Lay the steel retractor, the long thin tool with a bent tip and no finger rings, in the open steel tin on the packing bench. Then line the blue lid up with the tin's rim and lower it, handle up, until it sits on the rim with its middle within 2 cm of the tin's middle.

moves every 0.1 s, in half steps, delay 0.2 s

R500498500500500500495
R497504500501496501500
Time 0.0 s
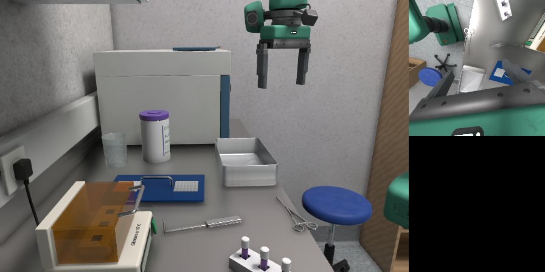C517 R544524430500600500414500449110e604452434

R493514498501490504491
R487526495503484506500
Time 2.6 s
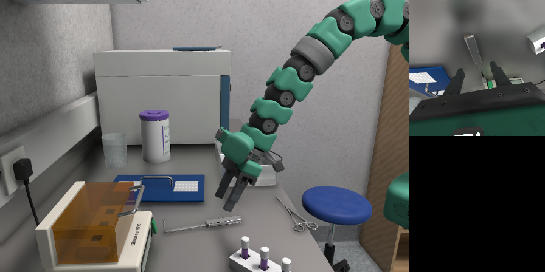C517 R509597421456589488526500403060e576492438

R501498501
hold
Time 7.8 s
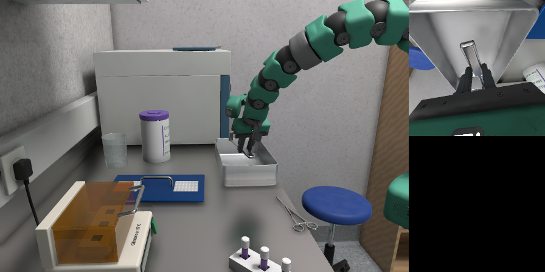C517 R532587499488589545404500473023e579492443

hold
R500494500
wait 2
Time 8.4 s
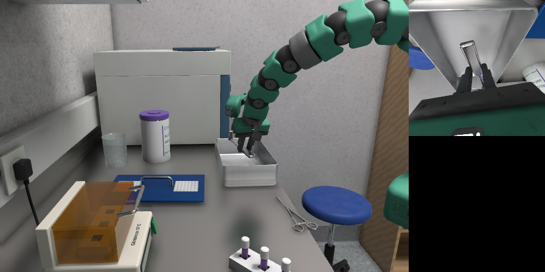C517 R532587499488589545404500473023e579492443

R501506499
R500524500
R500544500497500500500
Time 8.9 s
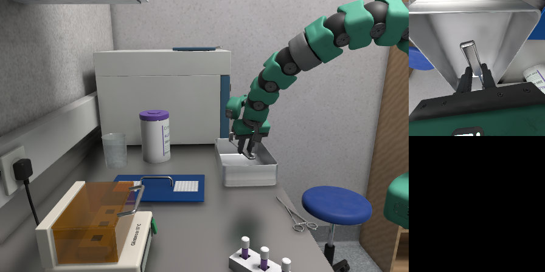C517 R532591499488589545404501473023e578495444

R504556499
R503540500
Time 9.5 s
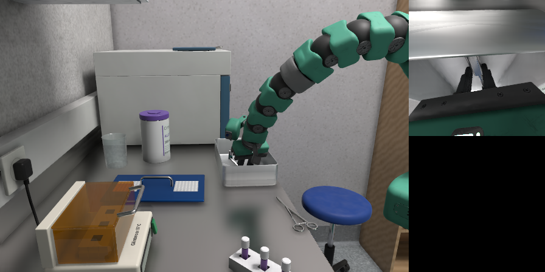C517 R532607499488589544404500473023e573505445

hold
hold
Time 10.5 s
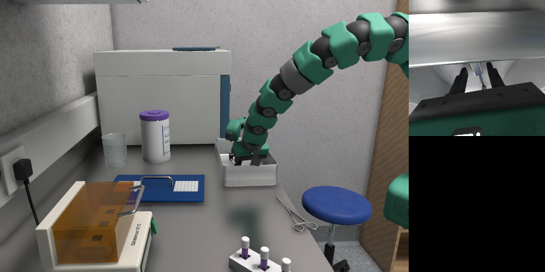C517 R532607499488589544404500473044e573505444

R500458500500496500500
R494436497500494500500
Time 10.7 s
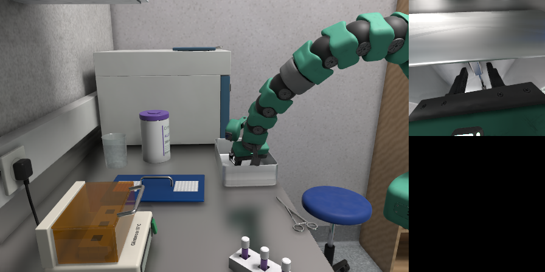C517 R532607499488589544404500473044e574504444

R482422493500490500500
R464418485501480501500
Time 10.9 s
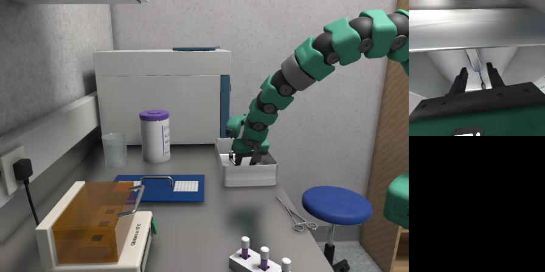C517 R532601499487589543404500471044e576499444

R447430479501470501508
R436450473501466501500
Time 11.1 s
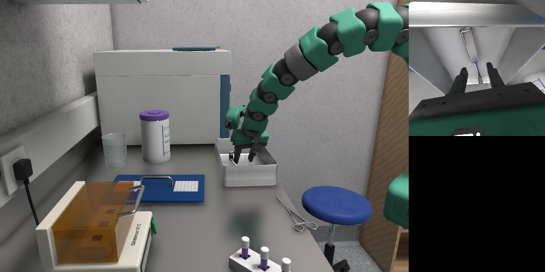C517 R529592498484589543406500466044e578493444

R430468470501464504515
R430486470501464504500
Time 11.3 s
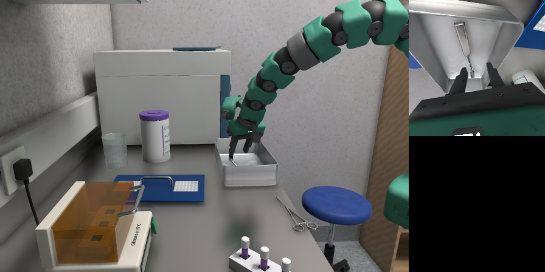C517 R523585495479589541411500455045e578490445

R430494470501464501508
R430498470500464503500
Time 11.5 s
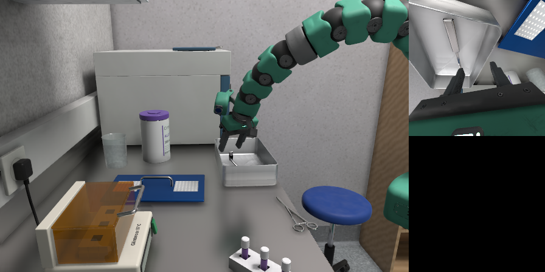C517 R515583492472588538418499443059e577490446

R433498470501464504507
R434498469501464504500
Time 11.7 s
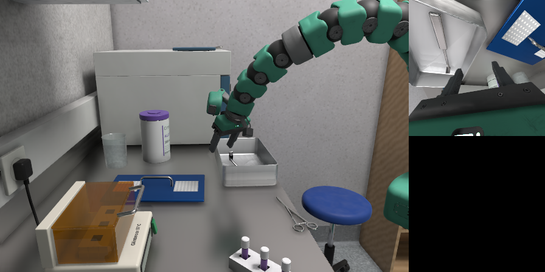C517 R507582488468588535426499433067e574490448

R433498467500464503508
R431498469500464503500
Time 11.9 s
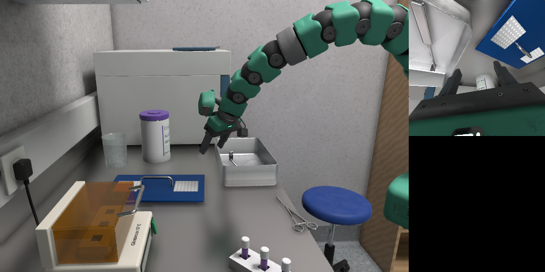C517 R500582485462587531436499423074e571492450

R431498469501464504507
R433498467501464504500
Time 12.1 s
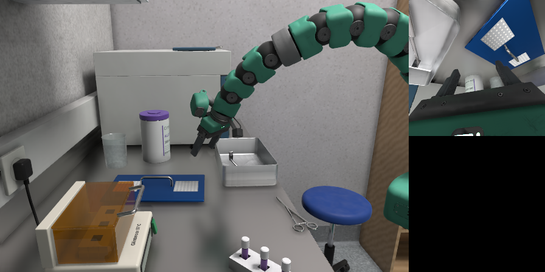C517 R492582482458587525447499415082e568493452

R431500466500462503508
R434504469500464503500
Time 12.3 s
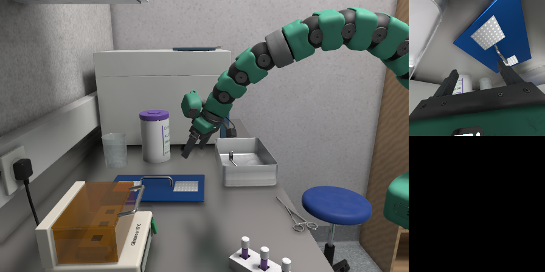C517 R485582478454587520459499409088e565495455

R431506469500464506500
R440524472500466506500
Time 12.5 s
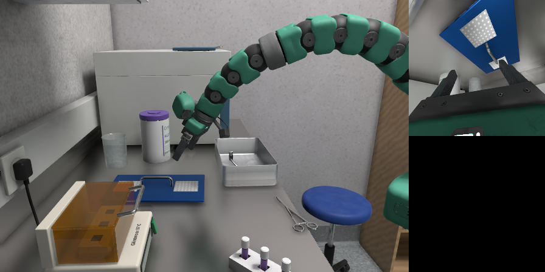C517 R477582475452587514472500404096e561498457

R448532481500470506500
R466540485500478503500
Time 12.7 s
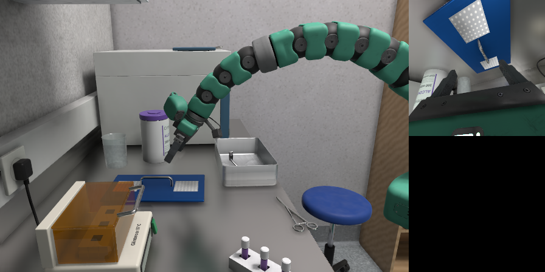C517 R470583472449586507485500401096e557503459

R478532491500486503500
R492518494499492501500
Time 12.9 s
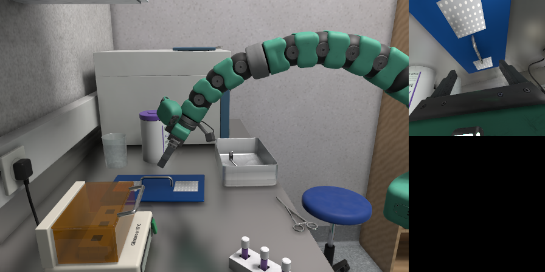C517 R465588470448585502495500400096e553509461

hold
R501500499500500500500
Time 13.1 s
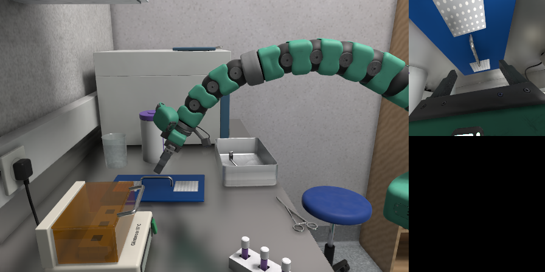C517 R463590469447585500500500400096e552511462

hold
hold
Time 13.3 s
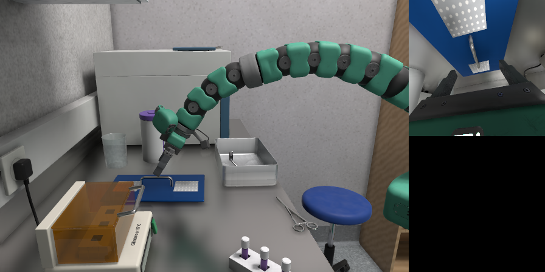C517 R463591469447585499500499400096e552511462

hold
hold
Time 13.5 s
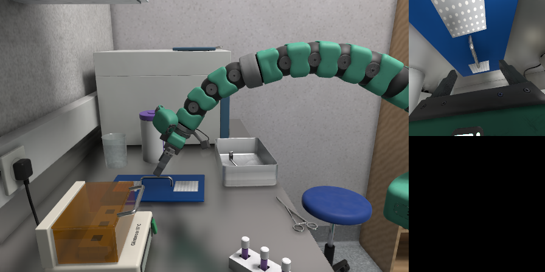C517 R463591469447585500500500400096e552511462

R503498497
hold
hold
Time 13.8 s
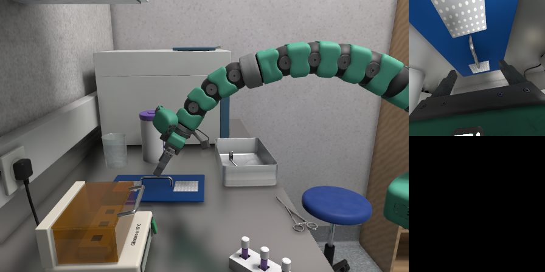C517 R463591469447585500500500400096e552511462

hold
R494514500
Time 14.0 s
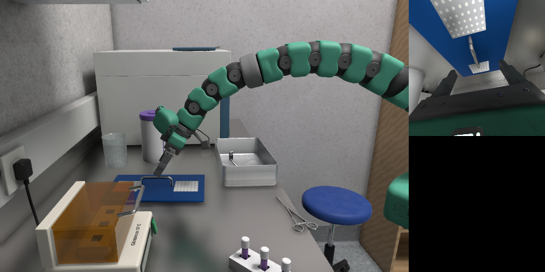C517 R463591469447585500500500400096e552511462

R489532500
R484544498
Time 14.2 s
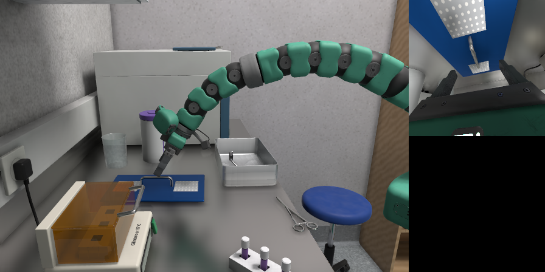C517 R463592469447585500500500400096e552512462

R484540498
R487532498
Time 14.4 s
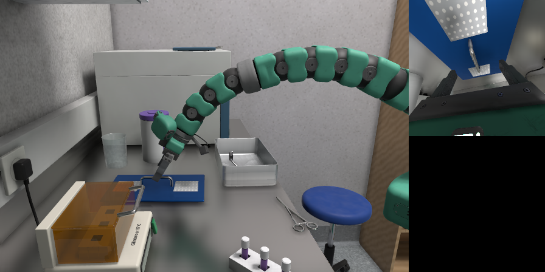C517 R461598469448585500500499400096e550517462

R492520500
R496506498
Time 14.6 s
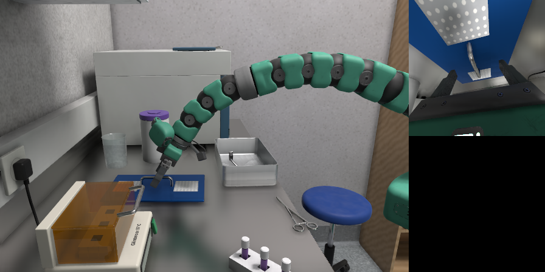C517 R459602469448585500500499400096e548521463

R499498499501500501500
R500496500501500501460
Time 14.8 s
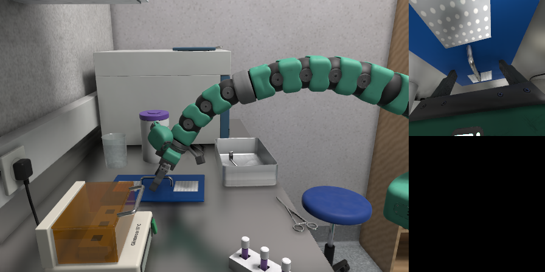C517 R459603469448585500500500400096e548522463

R500496500500500500460
R500496500500500500460
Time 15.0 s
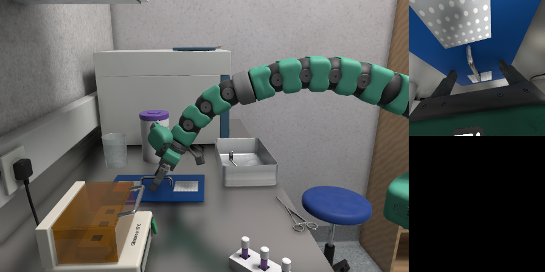C517 R459603469447585500500500400096e548522462

R501496499500500500460
R501498499500500500460
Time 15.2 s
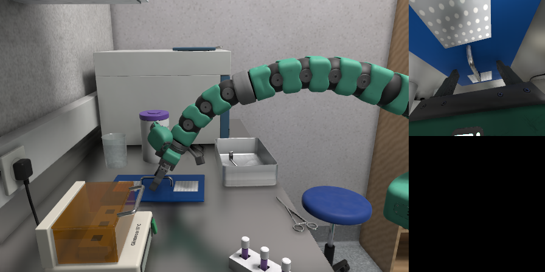C517 R459603469447585500500500400057e548522463

R500498500500500500460
R500498500500500500482
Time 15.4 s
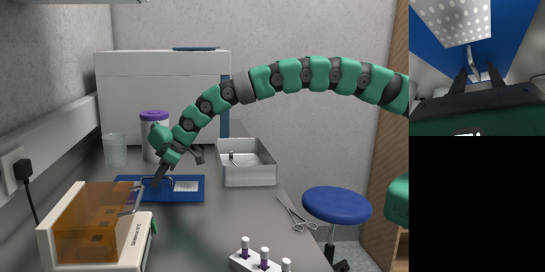C517 R459603469448585500500500400018e548522463

hold
hold
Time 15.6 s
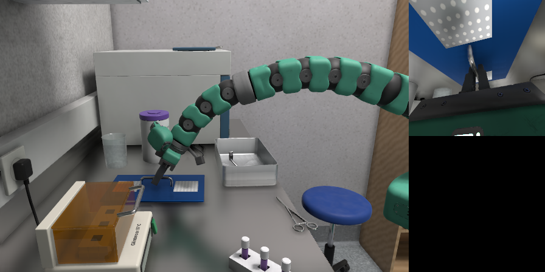C517 R459603469448585500500500400008e548522463

hold
R503478500500502500500
R507456499
R514430500501506501500
R523416506500512500500
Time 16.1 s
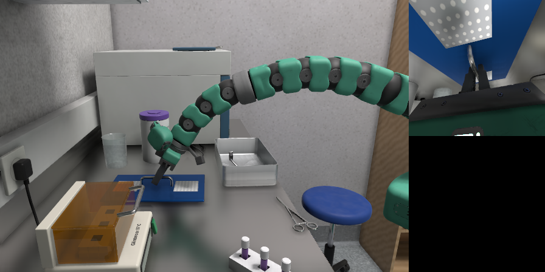C517 R459601469448585500499500400008e549519462

R535414516500518500500
R548422526500524500500
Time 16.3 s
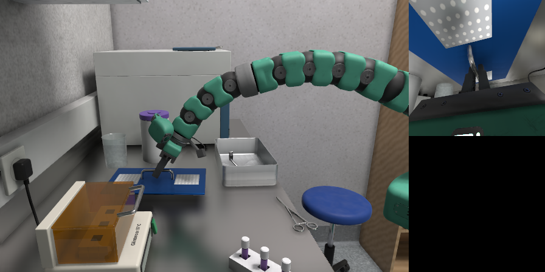C517 R461593469447585502496500400008e552512461

R557448531501530499500
R557458534501532499500
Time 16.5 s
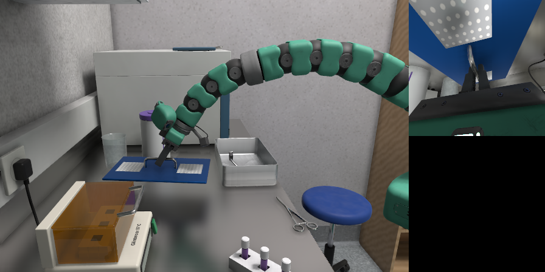C517 R465584472447585506489500401008e556504460

R557476534500532497500
R556482535500532500500
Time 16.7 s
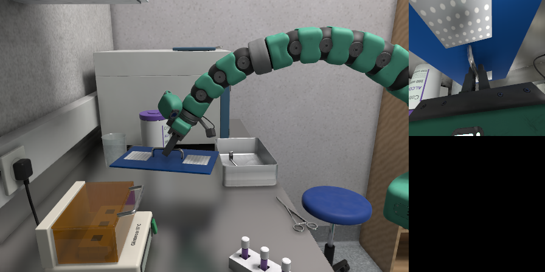C517 R471579475448585512477500403008e561498458

R556494535500532500500
R554494534501532499500
